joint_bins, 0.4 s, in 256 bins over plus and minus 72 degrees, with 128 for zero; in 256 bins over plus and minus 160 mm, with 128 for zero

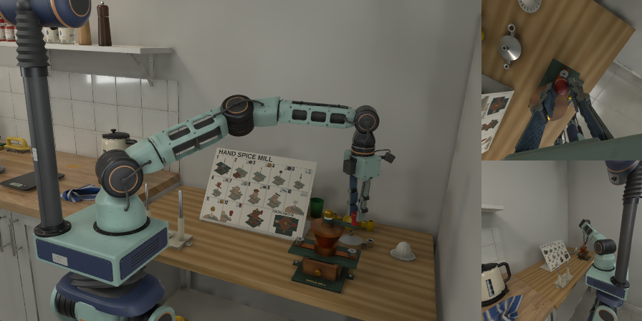R joints 38 65 -62 47 56 87 -34, 385 -572 223, 6 -2 -100, -71 -71 -3, 28. Torso joints 439. Base. Camera -758 -688 706, 88 38 -29, 41 -91 3

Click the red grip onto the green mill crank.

128 130 129 129 128 126 128 0 128 128 128 128
